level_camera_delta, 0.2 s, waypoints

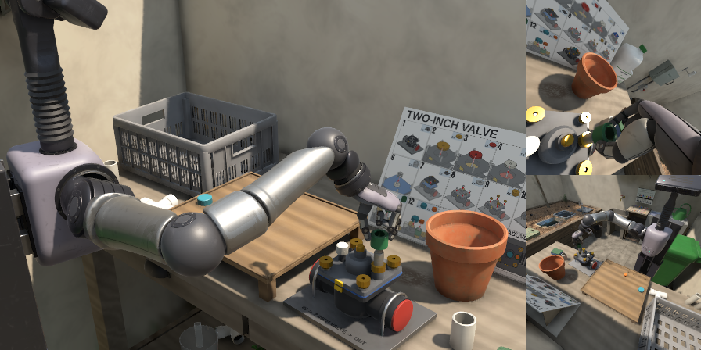R 187 574 964, -1 100 0, 100 1 -2, 16, tips 13 20 104, 13 58 105, 5 38 53, -8 36 47. Base. Camera 768, -2 42 91, 100 4 0

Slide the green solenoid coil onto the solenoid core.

R501506500500500500485t501516496i502485495m500500500r500500500
